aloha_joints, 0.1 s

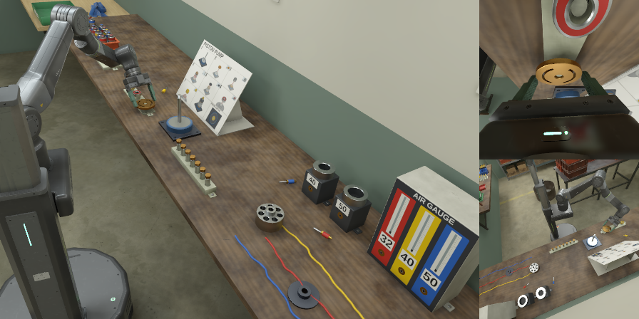R joints 34 66 58 -30 78 -45, 457 -467 42, -53 -22 -82, 39 -92 0, 89. Torso joints 493. Base. Camera -1176 -236 911, 74 -33 -58, -35 -93 8
[0.594, 1.152, 1.019, -0.517, 1.369, -0.781, 0.81, 0.493, 0.000, 0.000, 0.000]

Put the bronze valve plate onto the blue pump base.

[0.594, 1.134, 1.018, -0.514, 1.386, -0.792, 0.72, 0.493, 0.000, 0.000, 0.000]
